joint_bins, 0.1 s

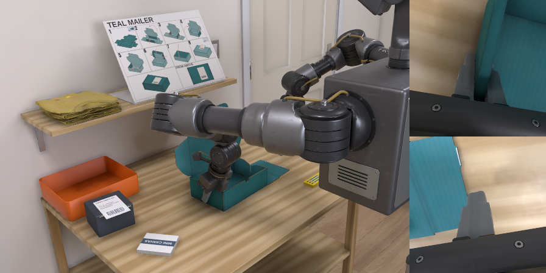R joints 98 27 -123 95 -54 -6 -29, 586 -227 54, 21 2 -98, 11 -99 0, 0. L joints 89 20 -117 103 -62 -33 -3, 567 168 23, 44 4 -90, 11 -99 0, 9. Torso joints 730. Camera -368 898 714, 73 -57 -37, -63 -77 -6

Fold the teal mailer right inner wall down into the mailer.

125 127 128 125 130 127 127 0 128 130 128 129 130 128 127 0 128
